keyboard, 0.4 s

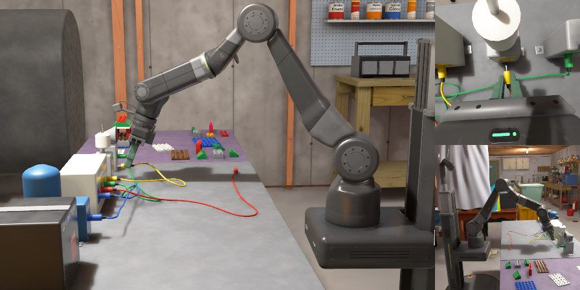R -267 375 1580, -37 93 -3, -8 0 100, 13. Base. Camera 1189, 0 20 98, 100 1 0

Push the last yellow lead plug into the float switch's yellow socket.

> s2 x13
